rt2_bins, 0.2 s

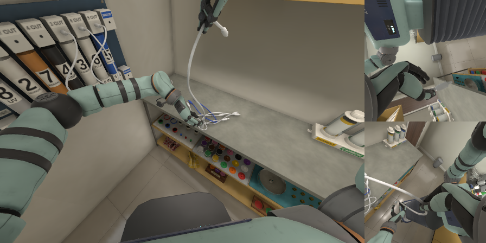R 380 -95 1431, 25 14 -96, -75 -60 -28, 0, tips 11 39 105, 14 45 106, 5 38 53. L 395 -119 1124, 4 -76 -65, 99 11 -7, 25, tips 12 -21 105, 18 -58 105, 4 -58 105. Base. Head -8 48. Camera 86 -12 1491, 64 -9 -76, -14 -99 0

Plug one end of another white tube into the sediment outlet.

0 128 128 128 128 128 128 255 128 128 128 128 128 128 128 128 128 129 124 125 128 128 128 176 128 128 128 128 128 128 128 128 128 128 128 128 128 128
